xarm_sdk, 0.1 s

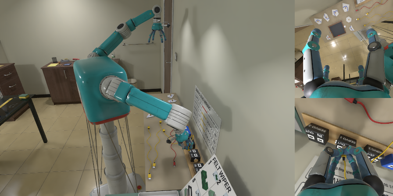R 389 -397 101, 29 -26 -92, 77 64 6, 8, tips 0 -4 119, 5 0 118, 0 17 124, -17 0 123. L 530 217 652, 0 0 -100, 0 -100 0, 126, tips 0 73 123, 73 0 123, 0 -73 123, -73 0 123. Base. Camera -162 -1034 868, 38 81 -45, 90 -44 -4
right.set_servo_cartesian([389.1, -396.6, 101.1, 176.5, 22.7, 128.2])
right.set_gripper_position(52)
right.move_thumb(0.0, -4.3, 119.0)
right.move_index(4.7, 0.0, 118.3)
right.move_middle(0.0, 16.7, 123.9)
right.move_ring(-17.1, 0.0, 123.2)
left.set_servo_cartesian([529.8, 217.3, 651.5, 180.0, 0.1, 0.0])
left.set_gripper_position(850)
left.move_thumb(0.0, 72.7, 123.1)
left.move_index(72.8, 0.0, 123.1)
left.move_middle(0.0, -72.8, 123.1)
left.move_ring(-72.8, 0.0, 123.1)
base.move(0.0, 0.0, 0.0)

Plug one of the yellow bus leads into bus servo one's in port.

right.set_servo_cartesian([403.3, -391.2, 100.9, 168.1, 23.2, 119.4])
right.set_gripper_position(0)
right.move_thumb(0.0, 14.4, 103.2)
right.move_index(-21.6, 0.0, 94.9)
right.move_middle(0.0, -23.6, 90.3)
right.move_ring(21.9, 0.0, 90.8)
left.set_servo_cartesian([529.7, 217.4, 651.6, 180.0, 0.0, 0.0])
